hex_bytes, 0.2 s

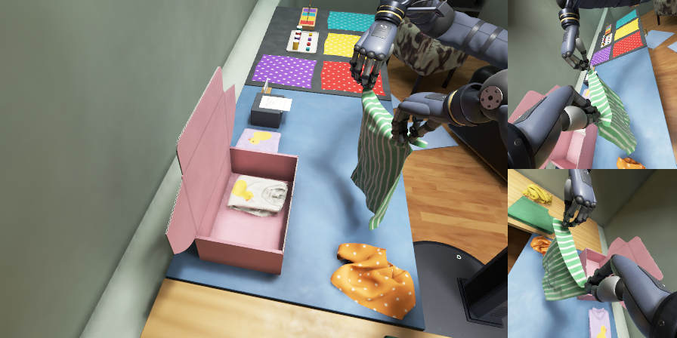R 286 435 691, -5 99 -9, -55 -11 -83, 0, tips 14 42 125, 21 49 125, 6 50 126, -12 47 122, -28 49 110. L 324 436 493, -4 99 10, 33 11 -94, 0, tips 14 -45 125, 23 -52 126, 4 -51 127, -13 -47 122, -28 -49 110. Base. Camera 1588, 0 73 68, 100 1 0

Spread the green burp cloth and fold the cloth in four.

7DC92B82081C808785FFF8008008008008008008008008008008008008008008008538C17EF7E57EC789FFF800800800800800800800800800800800800800800800800800800
